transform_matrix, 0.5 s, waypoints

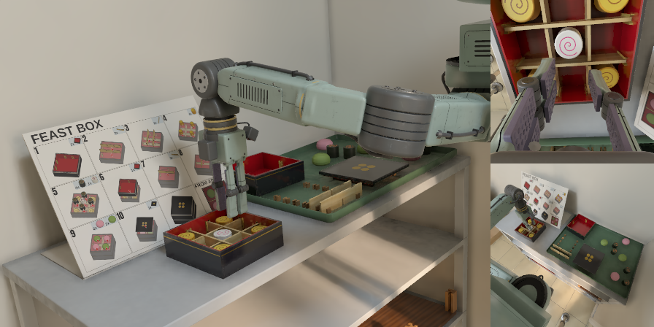R 552 383 92, 0 1 -100, 100 -5 0, 36. Base. Camera -222 1027 458, 71 -64 -28, -69 -72 -10
matrix: 0.046 0.999 0.002 0.552 0.999 -0.046 0.006 0.383 0.006 0.002 -1.000 0.092; gripper: 0.036
base: 0.000 0.000 0.000

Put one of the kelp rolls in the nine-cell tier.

matrix: 0.296 0.955 0.009 0.564 0.955 -0.296 -0.009 0.260 -0.006 0.011 -1.000 0.100; gripper: 0.046
